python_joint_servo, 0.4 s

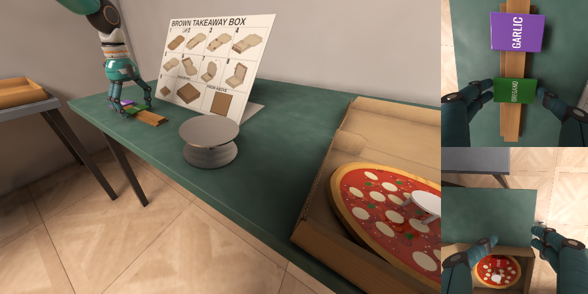R joints 94 109 -88 125 101 -76 -144, 338 -401 174, 1 0 -100, -100 1 -1, 54, tips 0 -36 145, 12 35 146, -12 35 146. L joints 96 83 -122 75 -61 52 -3, 456 540 25, 0 0 -100, 100 -3 0, 72, tips 0 46 146, 12 -43 147, -12 -44 147. Torso joints 470. Base. Head 31 38. Camera 182 45 233, 68 41 -61, 51 -86 0
right.servo_j([1.646, 1.897, -1.529, 2.184, 1.765, -1.323, -2.520])
right.gripper.move(0.054)
right.move_thumb(0.000, -0.036, 0.145)
right.move_index(0.012, 0.035, 0.146)
right.move_middle(-0.012, 0.035, 0.146)
left.servo_j([1.670, 1.442, -2.136, 1.315, -1.058, 0.901, -0.058])
left.gripper.move(0.072)
left.move_thumb(0.000, 0.046, 0.146)
left.move_index(0.012, -0.043, 0.147)
left.move_middle(-0.012, -0.044, 0.147)
torso.move(0.470)
base.move(0.000, 0.000, 0.000)
head.move(0.540, 0.655)

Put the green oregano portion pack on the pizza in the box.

right.gripper.move(0.055)
right.move_thumb(0.000, -0.037, 0.145)
left.gripper.move(0.053)
left.move_thumb(0.000, 0.044, 0.146)
left.move_index(0.012, -0.038, 0.146)
left.move_middle(-0.012, -0.039, 0.146)
